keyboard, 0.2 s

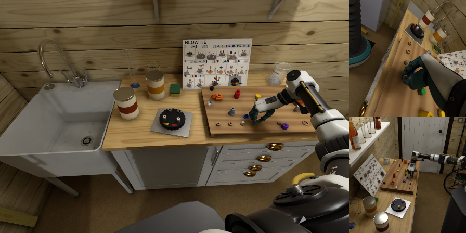R 393 566 479, 0 100 0, -99 0 16, 4, tips 15 36 124, 24 54 125, 7 55 125, -10 41 62, -21 39 56. Base. Head -21 48. Camera 1548, 0 75 67, 100 0 0

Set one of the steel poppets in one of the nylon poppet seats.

> r14 x4 ring 0 0 -2 little 0 1 -1
